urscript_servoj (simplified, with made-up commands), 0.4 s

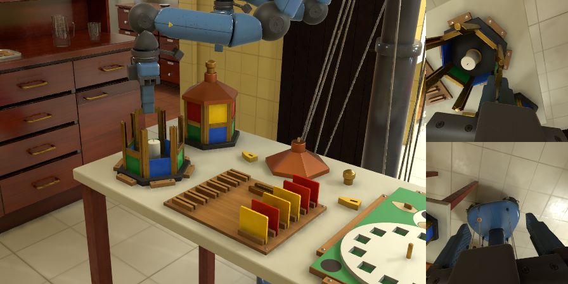R joints -17 7 107 0 -114 17, 449 -105 205, 0 0 -100, 0 -100 0, 94. L joints 30 18 81 0 -99 7, 485 446 140, 0 0 -100, 59 -81 0, 9. Torso joints 830. Base. Camera -34 1514 526, 28 -88 -38, -95 -31 1
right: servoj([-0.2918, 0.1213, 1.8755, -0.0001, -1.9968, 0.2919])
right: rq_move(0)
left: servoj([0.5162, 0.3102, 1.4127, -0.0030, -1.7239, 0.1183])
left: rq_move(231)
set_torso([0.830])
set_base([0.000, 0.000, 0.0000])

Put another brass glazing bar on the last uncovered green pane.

left: servoj([0.5161, 0.3189, 1.2114, -0.0030, -1.5297, 0.1187])
left: rq_move(255)
set_base([0.000, 0.000, -0.0001])
